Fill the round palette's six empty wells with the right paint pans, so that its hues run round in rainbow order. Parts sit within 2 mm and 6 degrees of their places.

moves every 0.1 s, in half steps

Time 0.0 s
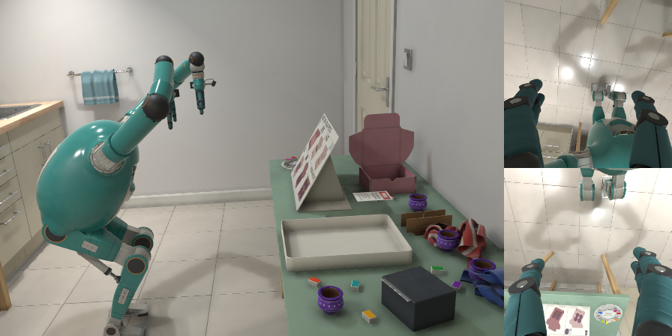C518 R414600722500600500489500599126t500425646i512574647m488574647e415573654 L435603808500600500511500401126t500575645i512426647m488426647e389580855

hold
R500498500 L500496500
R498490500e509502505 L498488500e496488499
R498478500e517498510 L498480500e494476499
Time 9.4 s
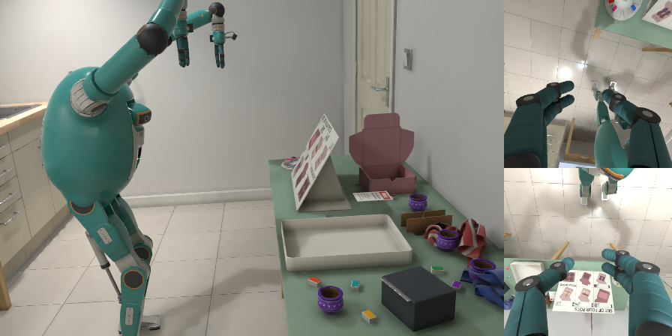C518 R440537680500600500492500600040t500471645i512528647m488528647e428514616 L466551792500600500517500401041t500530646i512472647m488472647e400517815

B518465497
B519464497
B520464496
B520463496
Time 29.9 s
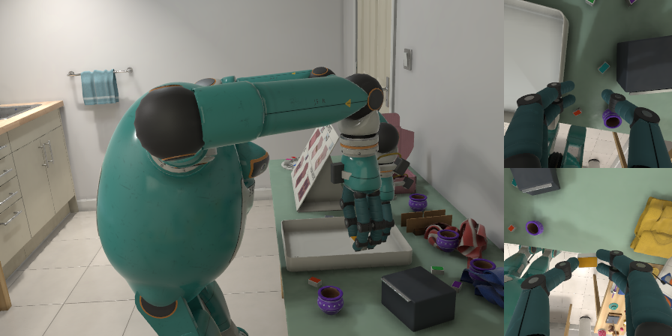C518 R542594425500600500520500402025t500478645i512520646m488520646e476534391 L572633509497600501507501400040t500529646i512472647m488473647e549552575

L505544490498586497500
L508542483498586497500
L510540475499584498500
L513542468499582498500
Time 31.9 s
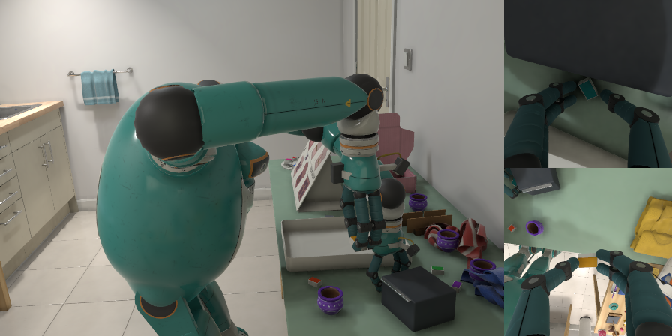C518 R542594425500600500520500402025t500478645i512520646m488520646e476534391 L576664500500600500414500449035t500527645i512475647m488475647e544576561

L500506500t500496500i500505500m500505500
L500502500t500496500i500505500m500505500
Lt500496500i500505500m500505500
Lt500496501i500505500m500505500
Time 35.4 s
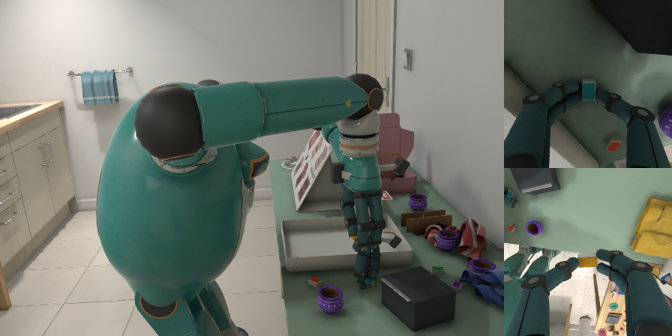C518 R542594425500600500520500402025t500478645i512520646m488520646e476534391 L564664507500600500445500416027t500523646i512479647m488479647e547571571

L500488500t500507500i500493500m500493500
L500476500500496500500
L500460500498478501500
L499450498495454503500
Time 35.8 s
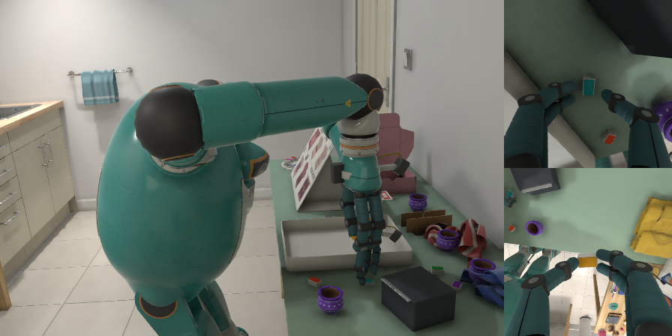C518 R542594425500600500520500402025t500478645i512520646m488520646e476534391 L564661507500600500448500415038t500528646i512473647m488473647e548567572

L499454498493432504500
L498466501494418506500
L500476504496410509500
L503482505495408510500
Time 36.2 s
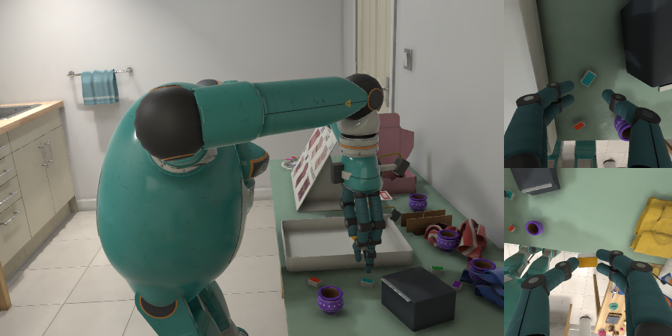C518 R542594425500600500520500402025t500478645i512520646m488520646e476534391 L564651507497600495508495400041t500530646i512472647m488472647e549563577

L506488506496410512500
L509494506497412514500
L510504505497414514500
L509514504498422513500e499504506
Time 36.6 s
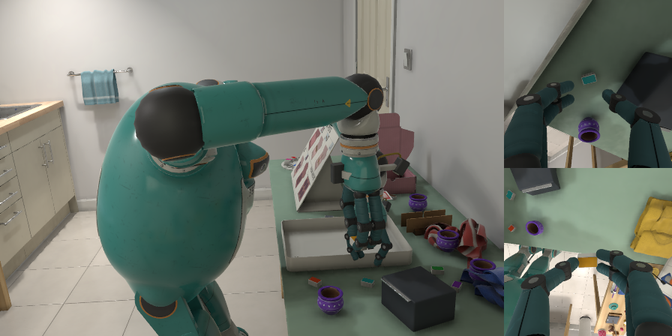C518 R542594425500600500520500402025t500478645i512520646m488520646e476534391 L566650508493599488569496428041t500530646i512472647m488472647e549563581

L504524500501448509500
L501526497499476503500
L498520497
hold
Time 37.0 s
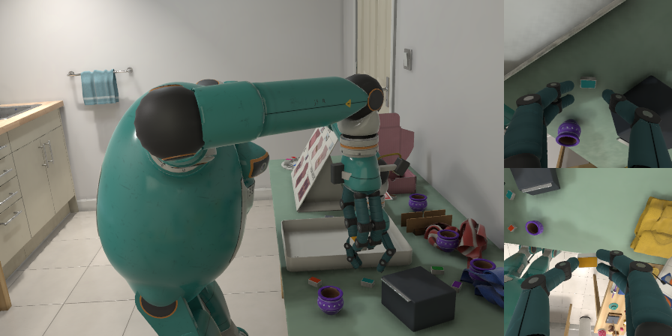C518 R542594425500600500520500402025t500478645i512520646m488520646e476534391 L566654508492599486585499447041t500530646i512472647m488472647e549565580

hold
hold
L500510500501500502500
L499522498
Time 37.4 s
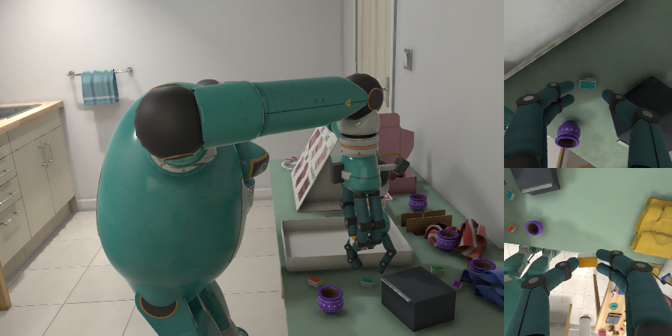C518 R542594425500600500520499402025t500478645i512520646m488520646e476534391 L566656508491599486585500447041t500530646i512472647m488472647e549565580

L496530498
L495530496t500499500i500501500m500501500
L497526495t500495499i500504499m500504499
L498522497t500496500i500504500m500504500
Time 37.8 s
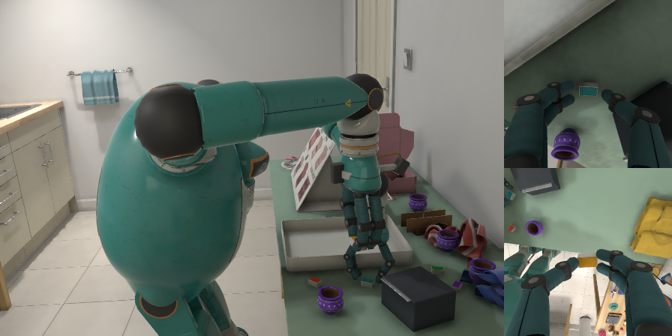C518 R542594425500600500520499402025t500478645i512520646m488520646e476534391 L565662507491599486585500447037t500528645i512473646m488473646e548570578

L499518498t500495500i500505500m500505500
L499512498t500496500i500504500m500504500
Lt500495500i500505500m500505500
Lt500495500i500505500m500505500
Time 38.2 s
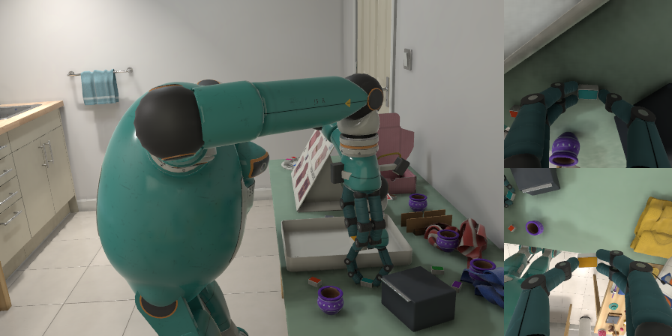C518 R542594425500600500520499402025t500478645i512520646m488520646e476534391 L565664507491599486585500447027t500523646i512478647m488478647e548572577

Lt500498500i500505500m500505500
L501498502t500498499i500501499m500502499
L501494502t500493497i500504498m500504498
L503486501t500489496i500506498m500507498
L503478501t500488496i500507498m500508498
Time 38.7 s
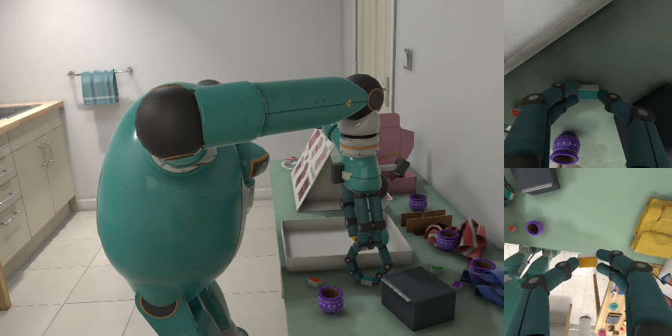C518 R542594425500600500520500402025t500478645i512520646m488520646e476534391 L565663507491599486585500447026t500522645i512479646m488479646e548571577

L502476503t500490497i500508498
L499484503
hold
Lm500508497
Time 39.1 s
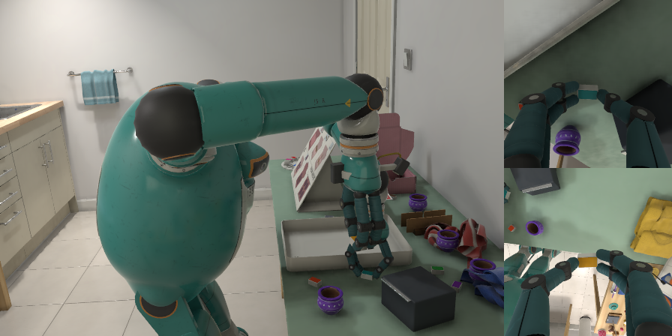C518 R542594425500600500520500402025t500478645i512520646m488520646e476534391 L566659507491599486585500447025t500521645i512479646m488479647e549568579

hold
L500496500500502500500t500494498i500505499m500506498
L501476506502510499500
L501452513502520499500
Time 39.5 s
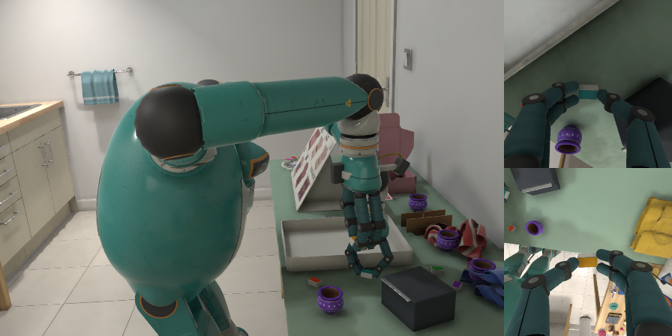C518 R542594425500600500520500402025t500478645i512520646m488520646e476534391 L566657508491599487583500445025t500522645i512479646m488479646e549567579

L499424524503538498500t500493498
L494406536503556498500
L493400542503568498500
L493404542504574500500t500491497i500507498m500507498
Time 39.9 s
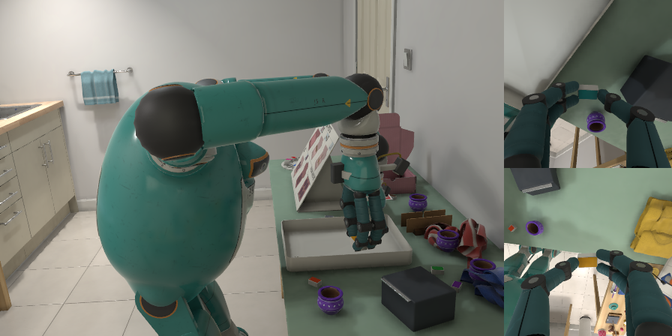C518 R542594425500600500520500402025t500478645i512520646m488520646e476534391 L565638515490599493556500417026t500522645i512479646m488479646e549555586

L497404540504576502500t500490497
L499404540503576505500i500508498m500508498
L498406542503570505500
L495412538503564505500
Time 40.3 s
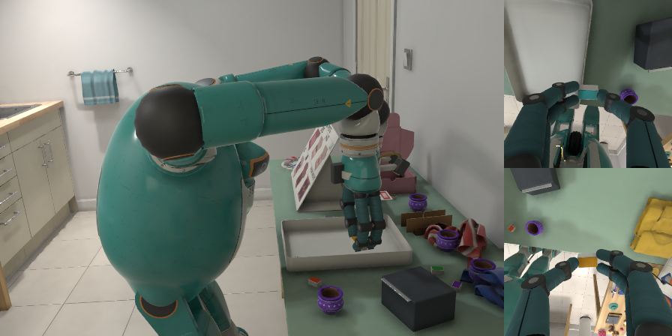C518 R542594425500600500520500402025t500478645i512520646m488520646e476534391 L564617525487599502503502400025t500521645i512479646m488479646e548544593

L496432531500552504500
L497454521500538504500
L499478510502520503500t500492498i500506498m500507498
L502494503501506502500t500493498i500505498m500505498
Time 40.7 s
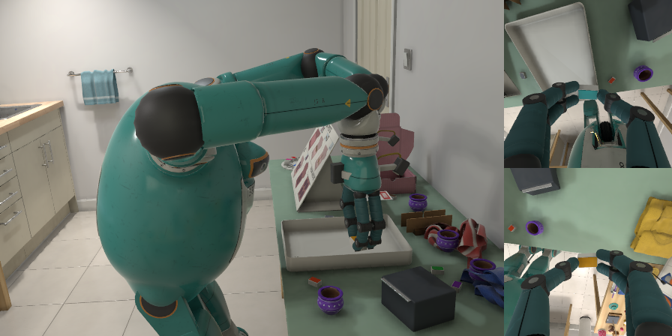C518 R542594425500600500520500402025t500478645i512520646m488520646e476534391 L563606530485599507473502404025t500521645i512479646m488479646e547539596

hold
hold
Li500505499 B499501500
B498504501
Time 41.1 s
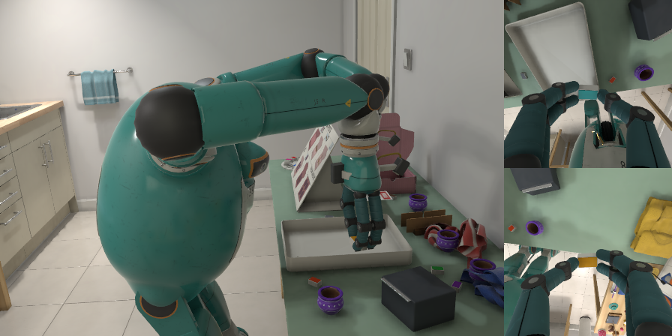C518 R542594425500600500520500402025t500478645i512520646m488520646e476534391 L563606530485599507473502404026t500522645i512479646m488479646e547539596

B497509502
B495514502
B493518503
B492522504
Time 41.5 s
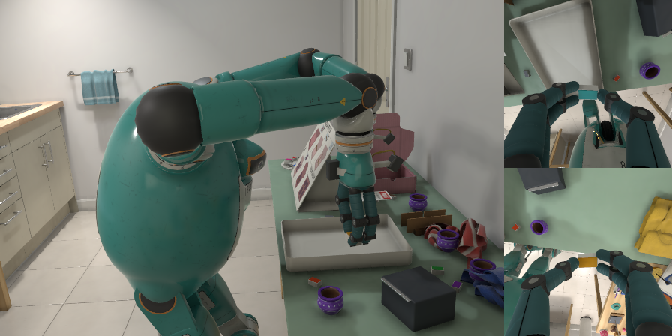C518 R541594431500600500520500402025t500478645i512520646m488520646e475534397 L561606536485599507474502404026t500522645i512479646m488479646e544539602

B490526505
B489529505
B488531505
L498500501 B487534506
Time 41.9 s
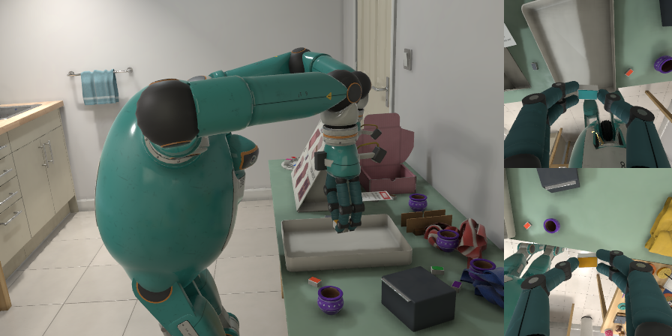C518 R537594445500600500522500402025t500478645i512520646m488520646e472534409 L556606550485599506475502403026t500522645i512479646m488479646e538539616

B487535506
B486536506
B486537507
B486537507
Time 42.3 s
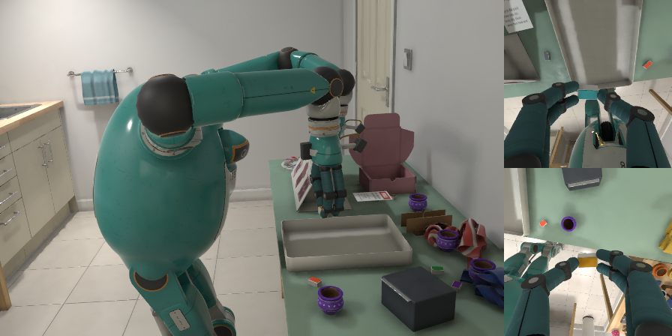C518 R533594463500600500524500403025t500478645i512520646m488520646e468534426 L550606568485599506477502403026t500522645i512479646m488479646e530539634

B486536506
B487534506
B488532506
B489530505
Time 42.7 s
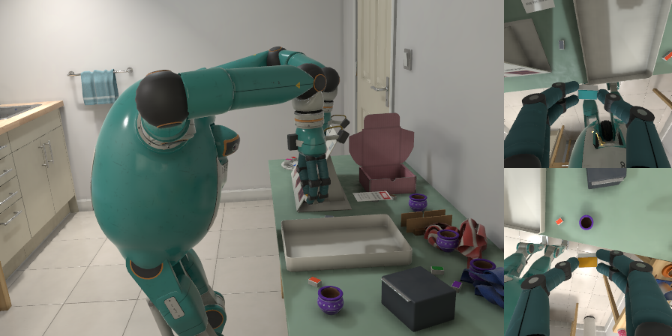C518 R528594480500600499526499403025t500478645i512520646m488520646e465534441 L543606586485599506479502402026t500522645i512479646m488479646e522539650

B490527505
B491524504
B492520504
B494516503
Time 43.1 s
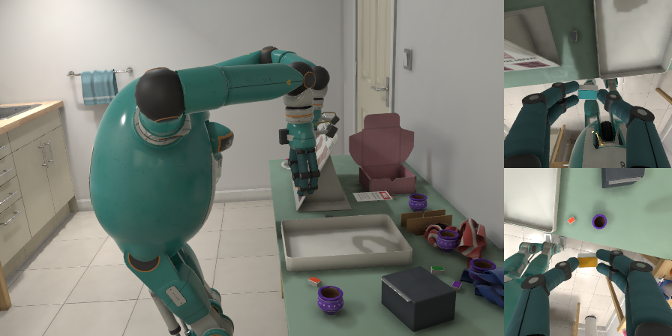C518 R525594492500600499527499404025t500478645i512520646m488520646e462534452 L538606598484599505480502402026t500522645i512479646m488479646e517539662

B496511502
B497507501
hold
B500502500
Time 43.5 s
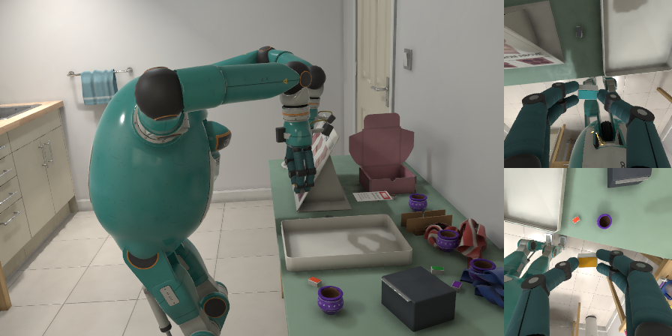C518 R523594496500600499527499404025t500478645i512520646m488520646e461534456 L536606601484599505481502402026t500522645i512479646m488479646e515539666

B501503500
B501506501
B502509502
B502511502
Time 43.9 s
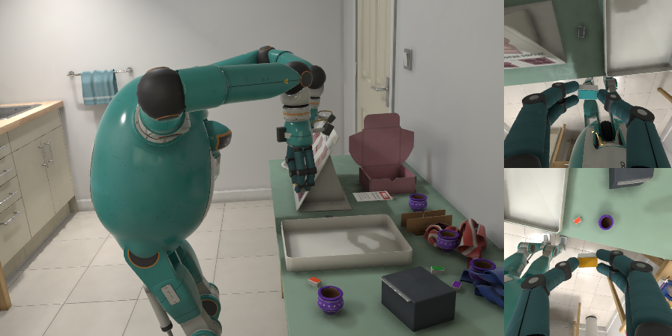C518 R524594498500600500528500404025t500478645i512520646m488520646e461534458 L537606604484599505481502402026t500522645i512479646m488479646e515539668

B503513502
B503516503
B503518503
B504520504
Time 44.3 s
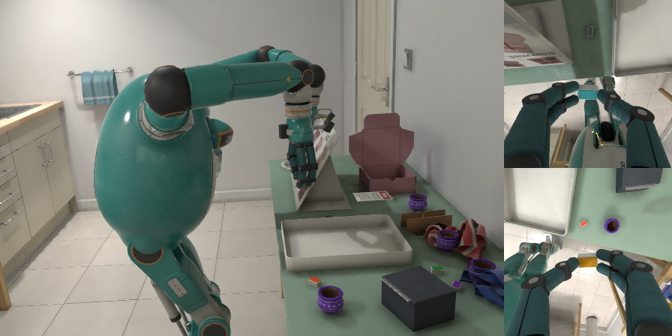C518 R526594505500600500528500404025t500478645i512520646m488520646e463534465 L538606611484599505482502402026t500522645i512479646m488479646e515539676

B505522504
B505523504
B505525504
B505527505
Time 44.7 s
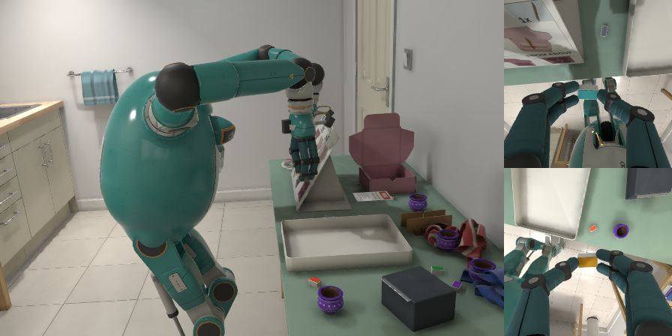C518 R528594515500600500529500404025t500478645i512520646m488520646e466534476 L539606622484599505483502401026t500522645i512479646m488479646e515539687

B505530505
B506531506
B507532506
B507533506
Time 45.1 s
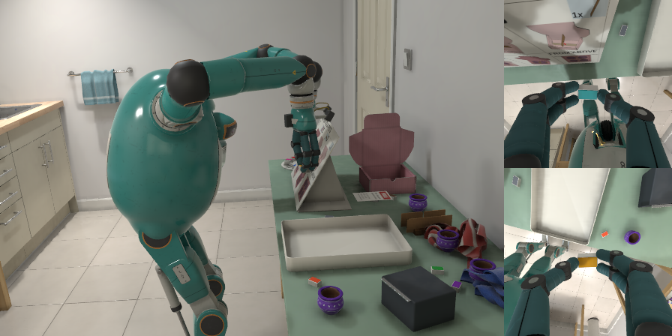C518 R530594531500600500531499405025t500478645i512520646m488520646e470534490 L539606637484599505485502401026t500522645i512479646m488479646e515539702

B507535506
B507536506
B507537506
B507538507
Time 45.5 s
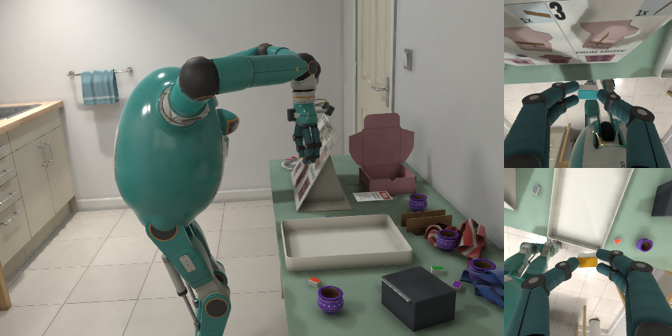C518 R534594551500600500533500406025t500478645i512520646m488520646e473534507 L540606657484599504487502401026t500522645i512479646m488479646e515539720

B507538507
B507539507
B508539507
B508539507
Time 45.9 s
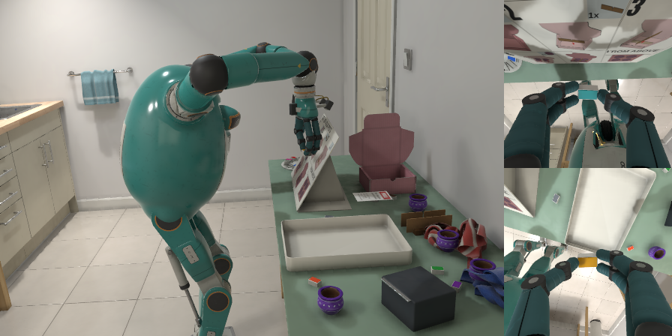C518 R536594568500600500535500406025t500478645i512520646m488520646e477534526 L541606674484599504489502401026t500522645i512479646m488479646e514539739

B508540507
B508540507
B508539507
B507539507
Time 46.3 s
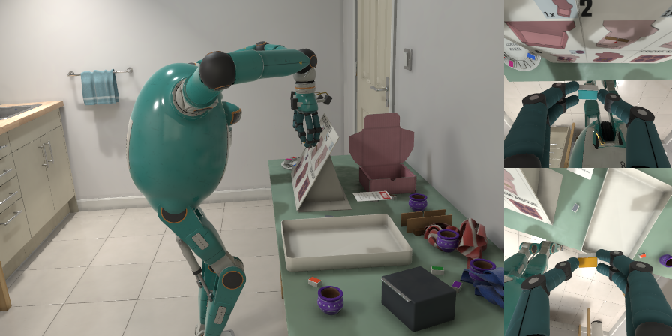C518 R539594590500600499537499407025t500478645i512520646m488520646e481534544 L541606697484599504491502400026t500522645i512479646m488479646e513539759

B507539507
B507538507
B507537506
B507536506
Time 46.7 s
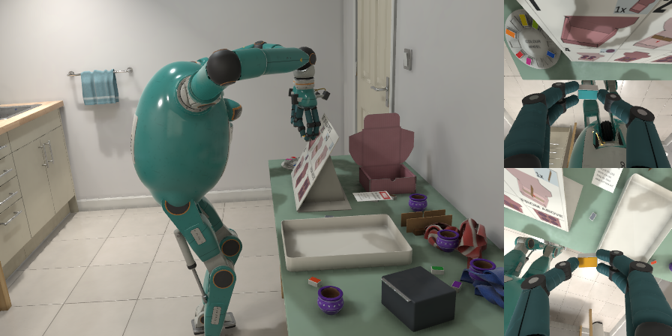C518 R541594610500600499539499408025t500478645i512520646m488520646e483534563 L541606716484599503493502400026t500522645i512479646m488479646e511539777

B507535506
B507534506
B507533506
B506531506
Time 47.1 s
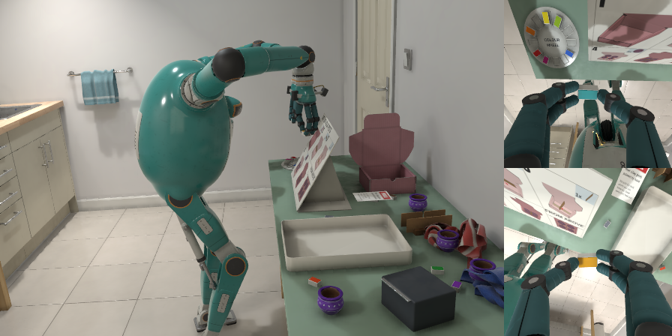C518 R542594625500600500540499409025t500478645i512520646m488520646e486534579 L540606732484599503495502400026t500522645i512479646m488479646e510539794

B506529505
B505528505
Li500506498m500505499 B505527505
B505525504
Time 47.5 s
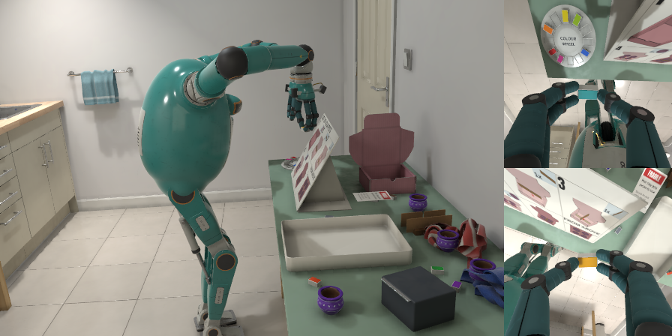C518 R543594641500600500542500409025t500478645i512520646m488520646e487534592 L539606748484599503497502400026t500522645i512479646m488479646e508539808

B505522504
B504520504
B503518503
B503516503
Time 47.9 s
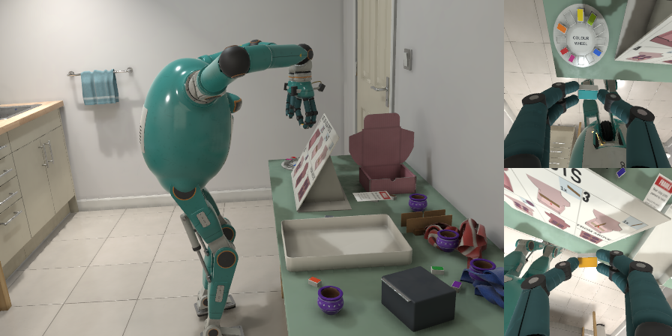C518 R544594651500600500543499410025t500478645i512520646m488520646e488534602 L539606758484599503498502400026t500522645i512479646m488479646e506539818

B503514503
B503512502
B502510501
B501507501
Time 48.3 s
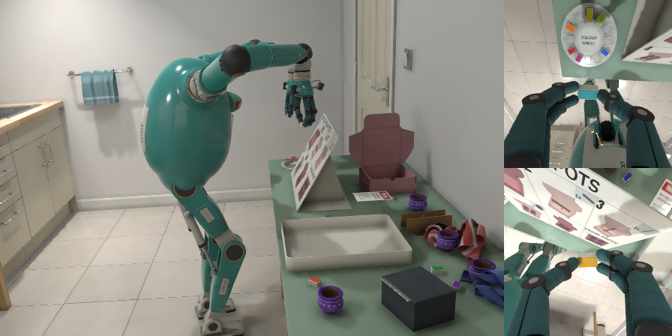C518 R544594658500600499544499410025t500478645i512520646m488520646e489534608 L538606765484599502498502400026t500522645i512479646m488479646e506539824

B501504501
hold
hold
hold
